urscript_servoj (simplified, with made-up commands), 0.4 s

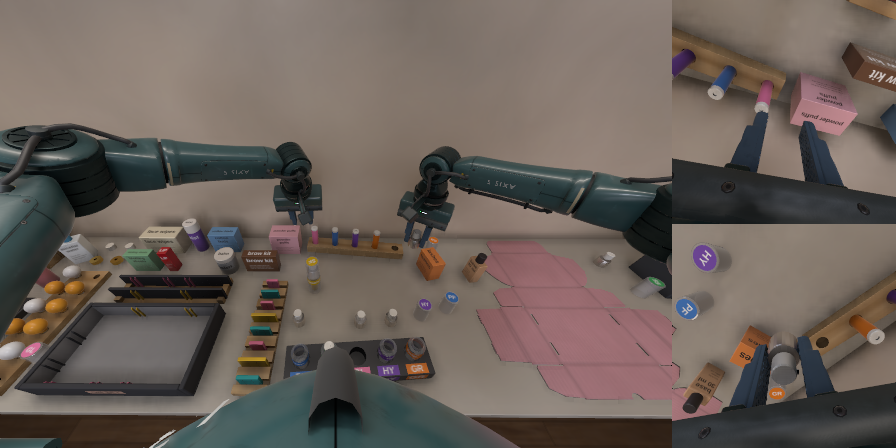R joints 88 39 -96 86 -91 83 -102, 522 -205 992, 1 0 -100, 51 86 0, 28. L joints 98 20 -110 79 -96 67 -115, 586 91 1006, 30 3 -95, -6 100 1, 33. Torso joints 470. Base. Head 0 41. Camera 114 0 1406, 75 0 -66, 0 -100 0
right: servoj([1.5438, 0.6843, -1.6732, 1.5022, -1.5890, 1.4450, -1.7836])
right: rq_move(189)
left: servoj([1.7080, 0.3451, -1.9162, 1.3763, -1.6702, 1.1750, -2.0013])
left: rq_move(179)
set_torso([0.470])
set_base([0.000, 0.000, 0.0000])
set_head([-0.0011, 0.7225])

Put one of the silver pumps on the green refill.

right: servoj([1.5993, 0.6698, -1.6784, 1.7546, -1.5677, 1.4773, -1.8121])
right: rq_move(208)
left: servoj([1.7103, 0.3458, -1.9152, 1.3772, -1.6688, 1.1769, -2.0018])
set_torso([0.469])
set_base([0.000, 0.000, 0.0001])
